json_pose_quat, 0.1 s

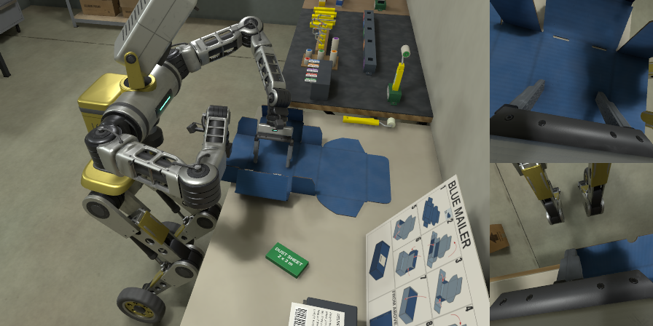R 262 -32 827, -10 0 -99, -2 100 0, 0. L 421 83 798, 1 -51 -86, -100 -1 0, 98. Base. Camera 579 -882 1658, -19 72 -66, 97 24 -1
{"right": {"position": [0.262, -0.032, 0.827], "rotation": [0.051, 0.008, -0.999, 0.000], "gripper": 0.000}, "left": {"position": [0.421, 0.083, 0.798], "rotation": [0.186, 0.687, -0.677, 0.190], "gripper": 0.098}, "base": [0.000, 0.000, 0.000]}

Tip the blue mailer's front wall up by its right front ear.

{"right": {"position": [0.277, -0.031, 0.844], "rotation": [0.052, 0.007, -0.999, -0.001]}, "left": {"position": [0.421, 0.083, 0.786], "rotation": [0.182, 0.685, -0.681, 0.185]}}
